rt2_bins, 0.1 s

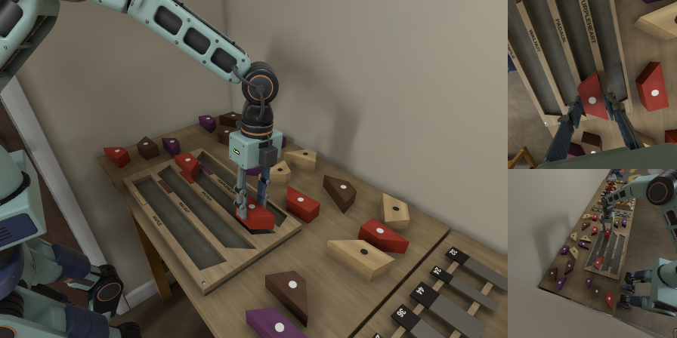R 497 -287 79, -11 -2 -99, 99 5 -11, 44. Base. Camera 216 -713 537, 46 68 -57, 82 -58 -3

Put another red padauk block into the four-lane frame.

0 128 128 128 128 128 128 190 128 128 128
